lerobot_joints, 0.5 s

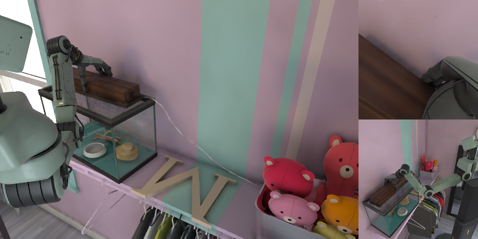R joints -88 67 83 -33 -109 22, 202 722 366, 13 12 -98, 71 68 18, 106, tips 19 -7 149, 27 124 150, 5 114 151, -16 115 146. Torso joints 840. Camera 270 -574 864, 21 85 -49, 97 -25 0
{"j1.pos": -88.3, "j2.pos": 66.7, "j3.pos": 82.9, "j4.pos": -32.9, "j5.pos": -108.6, "j6.pos": 22.2, "grip.pos": 92, "thumb_x.pos": 19.3, "thumb_y.pos": -6.5, "thumb_z.pos": 149.0, "index_x.pos": 27.0, "index_y.pos": 123.7, "index_z.pos": 149.6, "middle_x.pos": 5.4, "middle_y.pos": 113.6, "middle_z.pos": 150.6, "ring_x.pos": -16.1, "ring_y.pos": 114.5, "ring_z.pos": 146.0, "t1.pos": 840.0}

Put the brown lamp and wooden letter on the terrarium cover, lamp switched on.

{"j1.pos": -88.2, "j2.pos": 66.2, "j3.pos": 82.9, "j4.pos": -32.7, "j5.pos": -108.5, "j6.pos": 22.2, "grip.pos": 79, "thumb_x.pos": 18.2, "thumb_y.pos": 26.9, "thumb_z.pos": 152.1, "index_x.pos": 26.6, "index_y.pos": 103.6, "index_z.pos": 154.0, "middle_x.pos": 5.2, "middle_y.pos": 101.7, "middle_z.pos": 150.0, "ring_x.pos": -16.1, "ring_y.pos": 107.9, "ring_z.pos": 146.8, "t1.pos": 839.9}
